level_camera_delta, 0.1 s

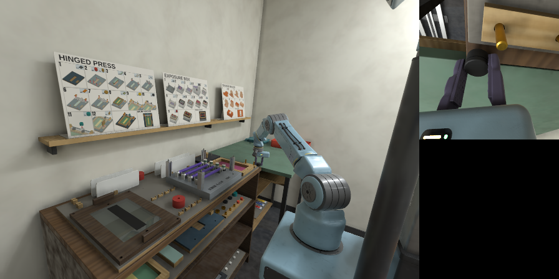R 351 423 1243, 0 100 0, -97 0 25, 29. Base. Camera 1254, 1 21 98, 100 -6 0

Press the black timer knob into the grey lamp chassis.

R494463489500497500471 B500500500
